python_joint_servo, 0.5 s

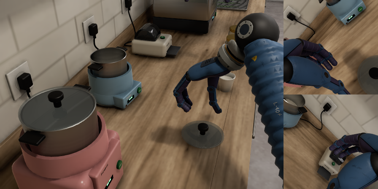R joints 117 35 -75 101 76 -97 64, 725 -86 303, 0 0 -100, 100 0 0, 116, tips 15 -27 139, 23 111 142, 6 111 142, -11 111 137. L joints 76 58 -39 122 66 -101 48, 649 336 148, 0 0 -100, -100 0 0, 60, tips 15 -2 143, 23 -77 142, 6 -77 142, -10 -77 137. Torso joints 251. Camera 561 983 606, 31 -78 -55, -94 -35 -4
right.servo_j([2.035, 0.604, -1.307, 1.764, 1.333, -1.699, 1.111])
right.gripper.move(0.116)
right.move_thumb(0.015, -0.027, 0.139)
right.move_index(0.023, 0.111, 0.142)
right.move_middle(0.006, 0.111, 0.142)
right.move_ring(-0.011, 0.111, 0.137)
left.servo_j([1.333, 1.018, -0.682, 2.126, 1.145, -1.769, 0.838])
left.gripper.move(0.060)
left.move_thumb(0.015, -0.002, 0.143)
left.move_index(0.023, -0.077, 0.142)
left.move_middle(0.006, -0.077, 0.142)
left.move_ring(-0.010, -0.077, 0.137)
torso.move(0.251)

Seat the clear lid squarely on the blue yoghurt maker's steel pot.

right.servo_j([2.035, 0.603, -1.307, 1.765, 1.333, -1.699, 1.113])
left.servo_j([1.296, 0.943, -0.737, 2.184, 1.061, -1.779, 0.938])
left.gripper.move(0.052)
left.move_thumb(0.015, -0.009, 0.145)
left.move_index(0.023, -0.074, 0.142)
left.move_middle(0.006, -0.074, 0.142)
